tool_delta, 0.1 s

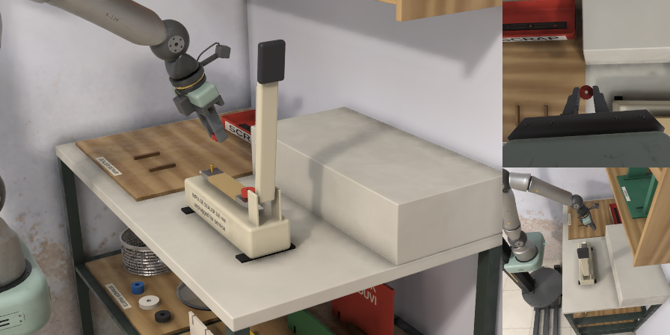R -92 534 1605, 34 91 22, 53 0 -85, 24. Base. Camera 645, -1 36 93, 100 4 0

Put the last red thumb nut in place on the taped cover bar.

R486530470500500500490
